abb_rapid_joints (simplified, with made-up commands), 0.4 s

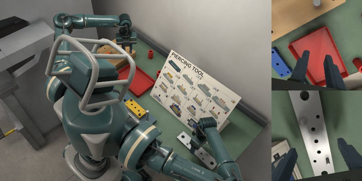R joints 98 81 -116 128 -101 76 -34, 323 -332 57, 0 -1 -100, -99 13 0, 76. L joints 115 49 -119 93 -74 80 -98, 497 280 173, 1 0 -100, 69 -72 1, 28. Torso joints 418. Base. Camera -225 -448 1160, 44 41 -80, 66 -75 -2
T_ROB_R: MoveAbsJ [98.0,81.2,-115.6,128.3,-100.5,75.8,-34.2], v10, fine, tool0;
T_ROB_R: g_MoveTo 75.8;
T_ROB_L: MoveAbsJ [114.9,48.7,-118.6,92.7,-74.2,79.7,-97.8], v10, fine, tool0;
T_ROB_L: g_MoveTo 28.3;
Set_torso [418.4];
Set_base [0.0,0.0,0.0];

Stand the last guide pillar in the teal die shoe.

T_ROB_R: MoveAbsJ [98.1,81.2,-115.6,128.3,-100.5,75.8,-34.2], v10, fine, tool0;
T_ROB_L: MoveAbsJ [109.8,48.2,-117.7,75.7,-74.1,80.7,-113.2], v300, fine, tool0;
Set_base [0.0,0.2,0.0];
